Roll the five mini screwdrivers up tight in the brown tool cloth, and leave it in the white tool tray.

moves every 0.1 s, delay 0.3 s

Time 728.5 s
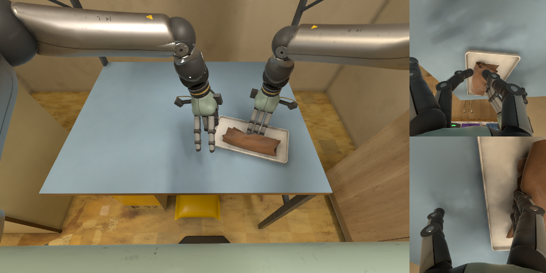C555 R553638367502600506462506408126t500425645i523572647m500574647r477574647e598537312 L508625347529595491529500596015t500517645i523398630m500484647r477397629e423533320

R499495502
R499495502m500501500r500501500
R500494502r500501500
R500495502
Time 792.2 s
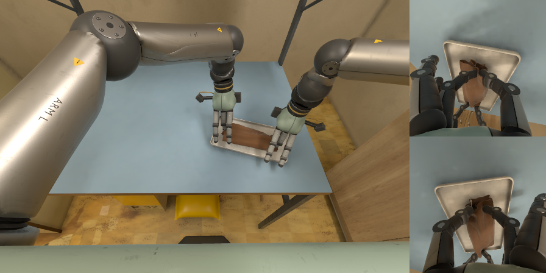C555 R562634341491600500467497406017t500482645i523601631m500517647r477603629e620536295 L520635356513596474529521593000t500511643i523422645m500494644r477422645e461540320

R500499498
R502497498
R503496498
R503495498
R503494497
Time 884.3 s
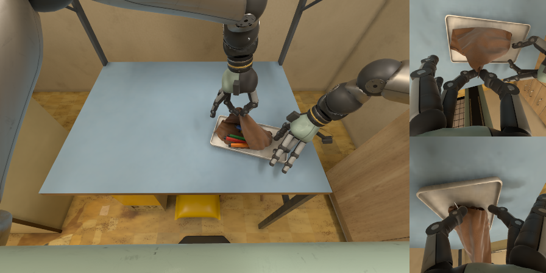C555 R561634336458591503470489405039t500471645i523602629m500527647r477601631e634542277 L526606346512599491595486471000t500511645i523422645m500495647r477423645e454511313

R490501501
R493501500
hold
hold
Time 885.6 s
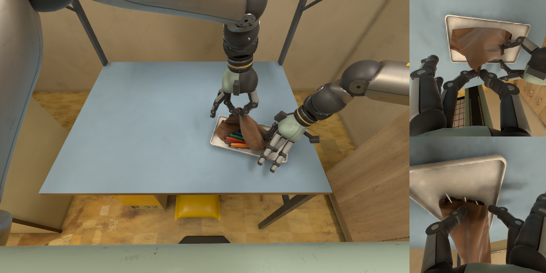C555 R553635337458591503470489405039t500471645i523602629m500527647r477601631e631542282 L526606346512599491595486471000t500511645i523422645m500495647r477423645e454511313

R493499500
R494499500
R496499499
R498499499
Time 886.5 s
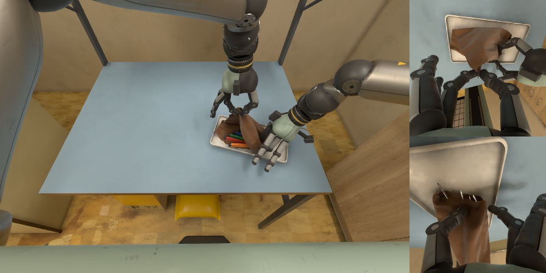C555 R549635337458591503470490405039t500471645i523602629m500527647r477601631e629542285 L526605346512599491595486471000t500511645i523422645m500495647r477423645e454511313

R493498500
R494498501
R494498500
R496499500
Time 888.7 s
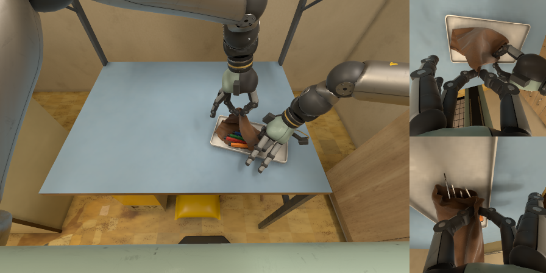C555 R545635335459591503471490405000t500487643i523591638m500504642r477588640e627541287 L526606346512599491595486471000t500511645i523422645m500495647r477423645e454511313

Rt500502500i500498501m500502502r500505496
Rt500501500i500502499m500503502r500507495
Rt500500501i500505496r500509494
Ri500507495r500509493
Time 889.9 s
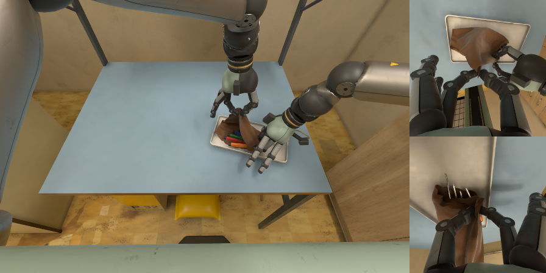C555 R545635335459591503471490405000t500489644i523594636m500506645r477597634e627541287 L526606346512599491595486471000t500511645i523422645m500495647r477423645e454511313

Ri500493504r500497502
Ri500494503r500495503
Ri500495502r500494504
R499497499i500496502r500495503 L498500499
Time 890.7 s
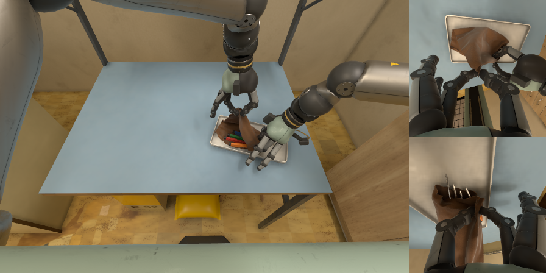C555 R545634335459591503471490405000t500489644i523579644m500506644r477585642e627541287 L526606346512599491595486471000t500511645i523422645m500495647r477423645e454511313

R502490501499500498500r500502499 L497502500
R504490501499500497500r500501499 L497502500
R505489501499500497500 L496502501
R506489501499500496500r500501499 L496502501
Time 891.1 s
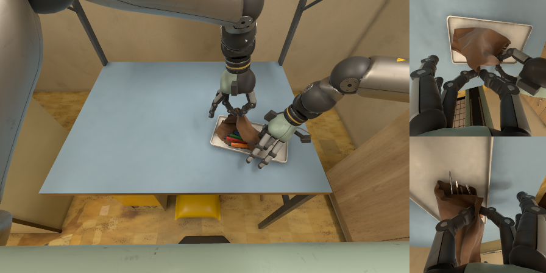C555 R545631335459591503471490405000t500489644i523578645m500506644r477583644e628540286 L525607347512599491595486471000t500511645i523422645m500495647r477423645e453512313

R506489501499500496500r500499500 L496501501
R506489501499500496500r500497501 L496501501
R506490501499500496500 L496502501
R506490501499499496500r500496502 L497502500
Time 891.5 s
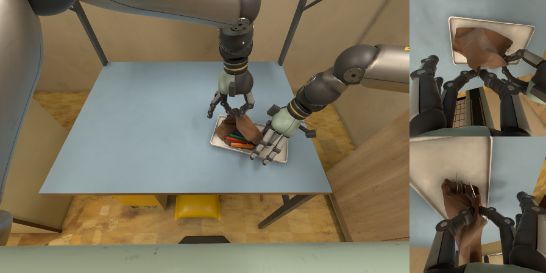C555 R548627336463593501470490405000t500489644i523578645m500506644r477584643e627537286 L523608348512599491595486471000t500511645i523422645m500495647r477423645e453513313

R506489501499499496500r500496502 L497502500
R504492501499500497500 L497501500
R501496500
Rr500499500
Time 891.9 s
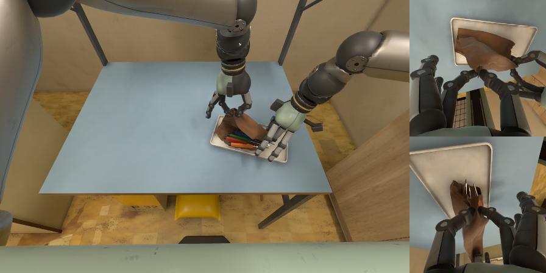C555 R550624337468595500470490405000t500489644i523578645m500506644r477581644e626534287 L522609349512599491595486471000t500511645i523422645m500495647r477423645e452513314

hold
hold
hold
hold
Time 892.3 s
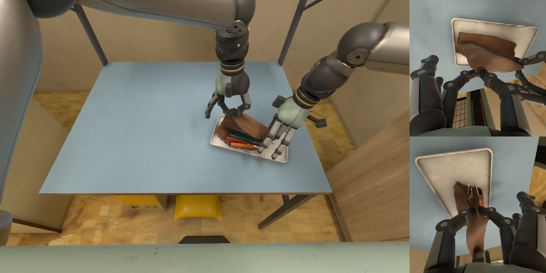C555 R552621337471596499470490405000t500489644i523578645m500506644r477578645e625532287 L522610349512599491595486471000t500511645i523422645m500495647r477423645e452514314

R501494503 L499494502501500500500
R503489506 L498488505503500500500
R503487507e497492501 L498486506504500499500
R502487507e496491502 L498486506503500499500
R502487507 L498486506503500499500
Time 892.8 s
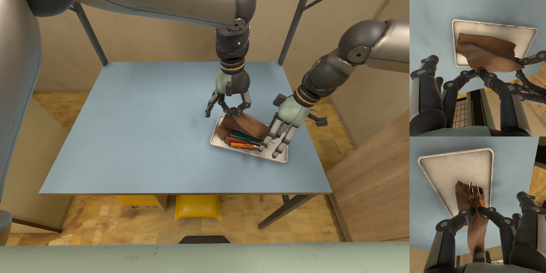C555 R553620338471596499470490405000t500489644i523578645m500506644r477577645e625532287 L522608350512599492595486471000t500511645i523422645m500495647r477423645e452513314

R503488507 L498486506503500499500
R504487507 L498486506503500499500
R503487507 L498485506503500499500
R503487507500499500500 L498485506503500499500
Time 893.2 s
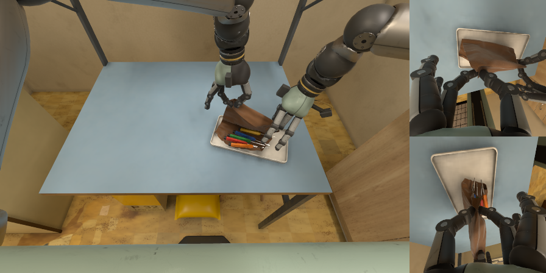C555 R554615341471596499470490405000t500489644i523578645m500506644r477577645e624529288 L522603353513599496594486470000t500511645i523422645m500495647r477423645e451510312

R503487507 L497486506503500499500
R503487507 L497486506503500499500
R503488506 L497486506503500500500
R502493504 L498491503502500500500
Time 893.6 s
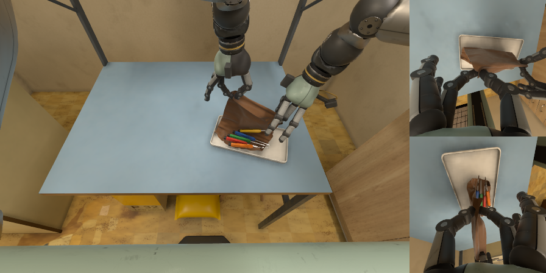C555 R556609345470596499471490405000t500489644i523578645m500506644r477577645e623527288 L521597357515599501594486469000t500511645i523422645m500495647r477423645e450507311

hold
L497499500
R500500498 L497499500
hold
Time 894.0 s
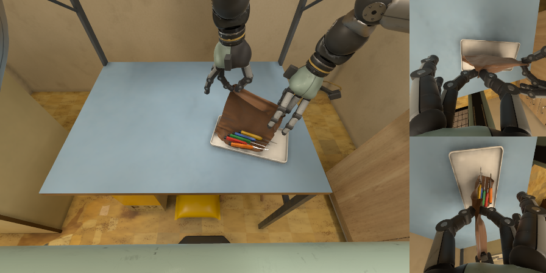C555 R557605348470595499471490405000t500489644i523578645m500506644r477577645e622525288 L521593359515599504594487469000t500512645i523422645m500495647r477423645e450504309

hold
hold
R501496499 L498495500501499500500
R501491500 L499491501
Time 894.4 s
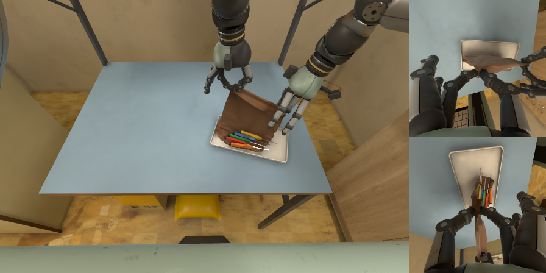C555 R557605348470595499471490405000t500489644i523578645m500506644r477577645e622525288 L521592359516599504594486469000t500512645i523422645m500495647r477423645e450504309

R501489500500501501500 L499489502501499500500
R502490500 L499489502502500500500
R502490500 L500489502
R501490500500500500500 L500490502501499499500
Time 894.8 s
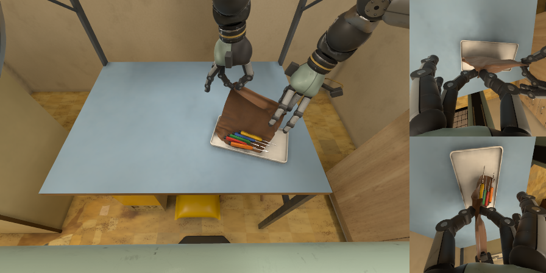C555 R557603348470595499471490405000t500489644i523578645m500506644r477577645e622524288 L522590359516599505594486469000t500512645i523422645m500495647r477423645e450504309

R501490500 L499490502501499499500
R501490500 L499489502
R501490500501500501500 L499489502501500500500
R501490500 L500489502502500500500
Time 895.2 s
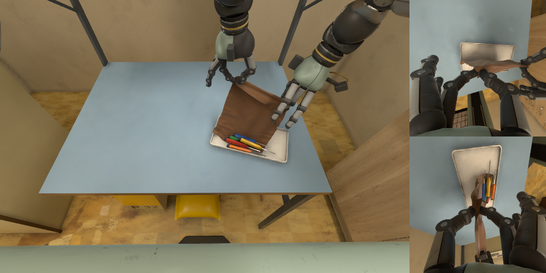C555 R558599349469595499470489405000t500489644i523578645m500506644r477577645e622523287 L522586361517598507594486469000t500512645i523422645m500495647r477423645e450502308

R502490500 L500490501
R501490500500501500500e497494500 L499490501501499500500
R500494500e498495500
L498497500
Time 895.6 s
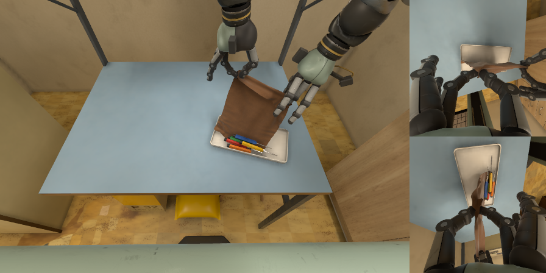C555 R559595350468595500471490405000t500489644i523578645m500506644r477577645e622522286 L523582362517598508594486469000t500512645i523422645m500495647r477423645e451500306

R500500498
L498500499501500500500
L498500499
hold
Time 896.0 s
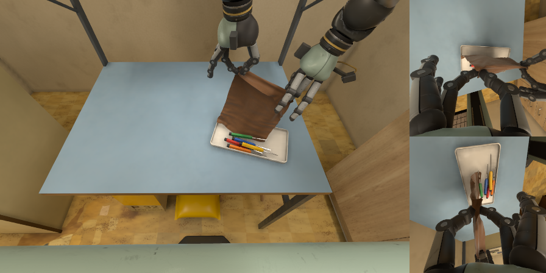C555 R559592350468595500470490405000t500489644i523578645m500506644r477577645e622520286 L524580362517598509594486469000t500512645i523422645m500495647r477423645e452499305

hold
hold
R500500499500500500500 L498498499
R500496499500500501500 L498495500
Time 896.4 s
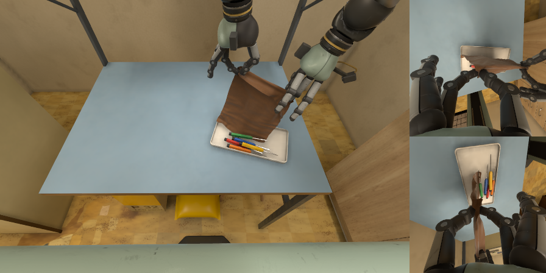C555 R559592350468595500470490405000t500489644i523578645m500506644r477577645e622520286 L524580362517598510594487469000t500512645i523422645m500495647r477423645e452499305

R500492499 L499491500501500499500
R500490500501500501500 L499489500
R500489500501500501500 L498488500502500500500
R500489500500500502500 L499489501502500500500
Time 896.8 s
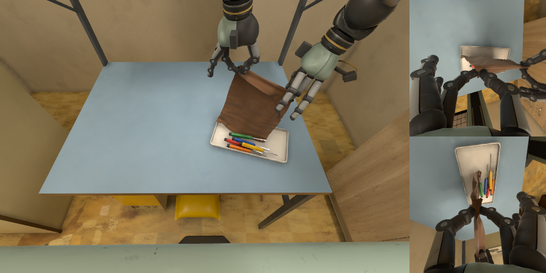C555 R559591350467594500470489405000t500489644i523578645m500506644r477577645e622520286 L524579362517598510594486469000t500512645i523422645m500495647r477423645e452499305

R500490500 L499490500
R500490500500500501500 L499489500501500499500
R500489500501500501500e498493497 L499489501502500499500
R500489500501501502500e498490495 L498489500
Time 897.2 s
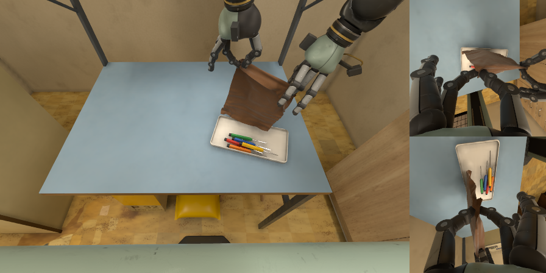C555 R559587351465594500470489405000t500489644i523578645m500506644r477577645e622519285 L524574363518598512594486468000t500512645i523422645m500495647r477423645e452497304

R500489500e498492497 L499489499502500500500
R500489500500500501500e498495499 L499489500
R500490500500500501500 L499490501501500499500
L499493500501500499500
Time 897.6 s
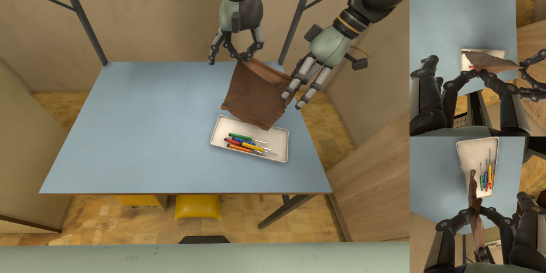C555 R560582352463593501470489405000t500489644i523578645m500506644r477577645e622516283 L524570364519597514594486468000t500512645i523422645m500495647r477423645e451495302

R499497499
hold
hold
hold
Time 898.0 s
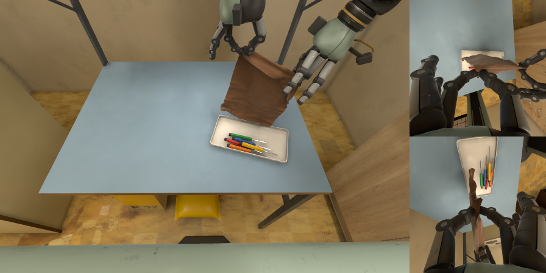C555 R560579352462592501470489405000t500489644i523578645m500506644r477577645e621514283 L525566364520597515593486467000t500512645i523422645m500495647r477423645e451494301

hold
hold
B500504500
L498499499 B500517500
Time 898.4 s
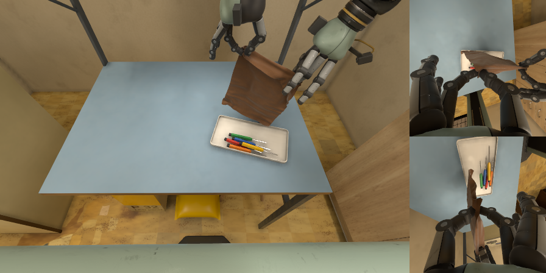C555 R560579352462592501470489405000t500489644i523578645m500506644r477577645e621514283 L525567364520597515593486467000t500512645i523422645m500495647r477423645e451494301

R498499499501500500500 B500532499
B500544499
R492497498 B500547500
B500542500
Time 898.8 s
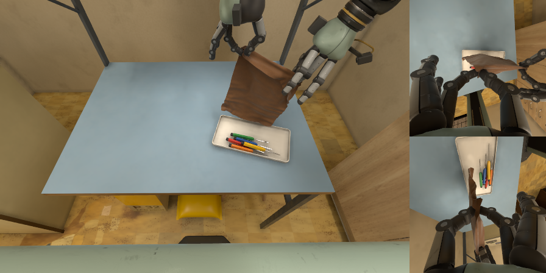C555 R559579352461592502470489405000t500489644i523578645m500506644r477577645e620514283 L524567364519597515594487467000t500512645i523422645m500495647r477423645e450494301

B500528500
B500511499
hold
hold
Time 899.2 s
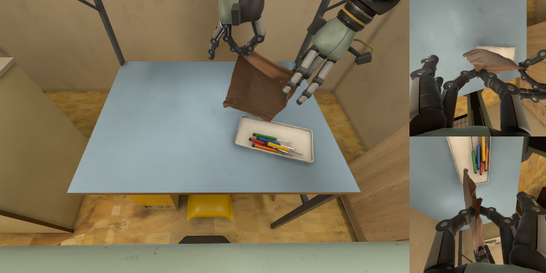C555 R560578352462593502470490405000t500489644i523578645m500506644r477577645e626514283 L525566364521597515593485467000t500512645i523422645m500495647r477423645e455494301

hold
hold
hold
hold
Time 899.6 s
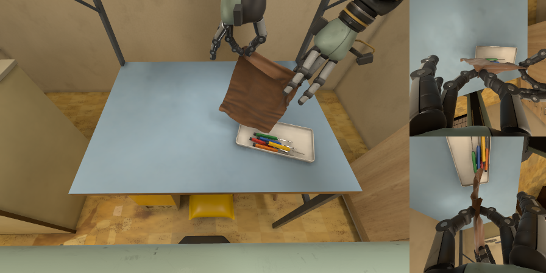C555 R560579352461592502470489405000t500489644i523578645m500506644r477577645e620514282 L525567364519597515594486467000t500512645i523422645m500495647r477423645e450494301

hold
hold
hold
hold
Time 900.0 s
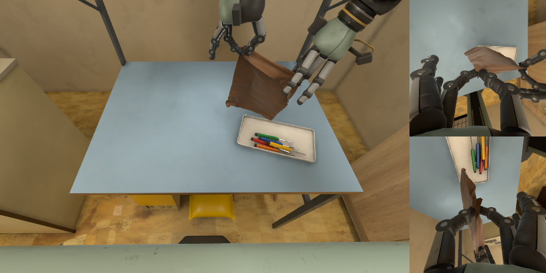C555 R560579352462592502470490405000t500489644i523578645m500506644r477577645e622514282 L525566364520597515593486467000t500512645i523422645m500495647r477423645e452494301

R483499500502498499500 L484499498502498500500
R470499501503496498500 L472499498504496500500
R465499502504496498500 L467498498504496500500
R466498503505496498500 L468499498504496500500
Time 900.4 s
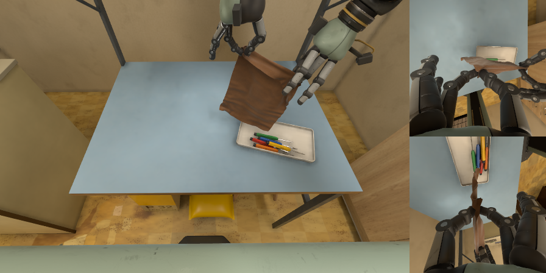C555 R559579352461592502470490405000t500489644i523578645m500506644r477577645e621514282 L524567364520597516594486468000t500512645i523422645m500495647r477423645e451494301

R468499502504496499500 L470499498504495500500
R468499502504496499500 L470499498504495501500
R467499502504495499500e481492513 L470500498503496501500
R467499502504495498500 L469500498503496501500
